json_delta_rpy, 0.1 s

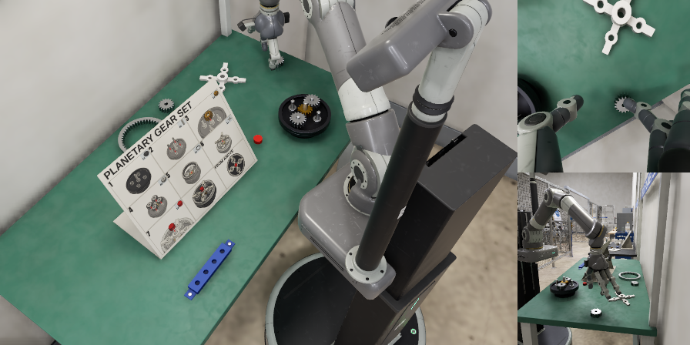R 702 -203 102, 0 0 -100, 91 -41 0, 70, tips 0 -48 176, 30 125 157, 0 46 178, -30 122 159. Base. Camera -263 618 1199, 45 -36 -82, -63 -77 -1

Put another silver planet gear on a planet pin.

{"arm": {"position": {"x": -0.3, "y": -0.8, "z": -0.3}}, "base": {"forward": 5.5, "left": 0.0, "turn_left": 0.4}}
